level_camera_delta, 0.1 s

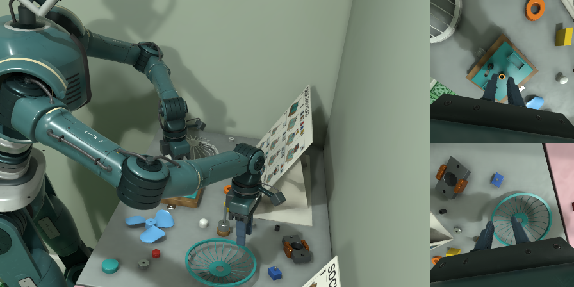R 133 795 1054, 6 100 -3, -36 0 -93, 37. L -45 814 1355, 10 99 4, 38 0 -93, 22. Base. Camera 882, 4 46 89, 100 -8 0

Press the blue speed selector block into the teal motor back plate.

R531507484501532502500 L506460507500500500500 B500500500
